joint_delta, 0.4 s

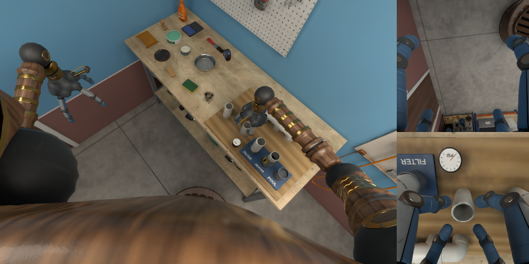R joints 53 36 -97 88 36 -84 36, 595 -169 126, 0 0 -100, 99 11 0, 66, tips 0 -43 179, 42 0 179, 0 43 179, -43 0 179. L joints -80 -44 99 98 45 -102 79, 467 666 307, 0 0 -100, 0 -100 0, 195, tips 0 110 179, 110 0 179, 0 -110 179, -110 0 179. Torso joints 772. Base. Camera 93 15 1092, 38 8 -92, 20 -98 0

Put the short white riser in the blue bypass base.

R489487501459490532488486t500507500i492500500m500492500r506500500 B500500500
